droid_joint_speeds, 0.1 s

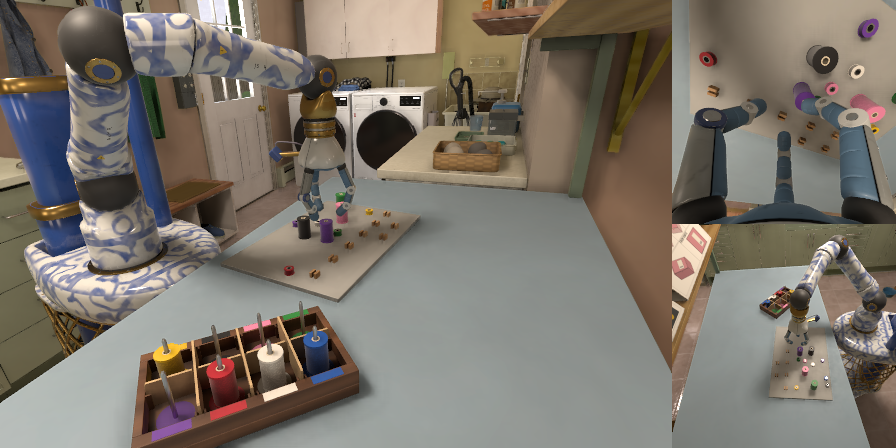R joints 20 44 80 101 -45 76 -19, 429 242 95, 0 0 -100, 2 100 0, 46, tips 0 -31 147, 27 16 147, -27 16 147. Torso joints 484. Base. Camera 876 -316 365, -55 74 -39, 81 58 -5

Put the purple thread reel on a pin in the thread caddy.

[-0.21, 0.16, -0.01, 0.10, -0.20, -0.06, 0.12, 0.67, 0.000, 0.000, 0.000, 0.000, 0.000, 0.000, 0.000, 0.000, 0.000, -0.001, 0.000, 0.000, 0.00]
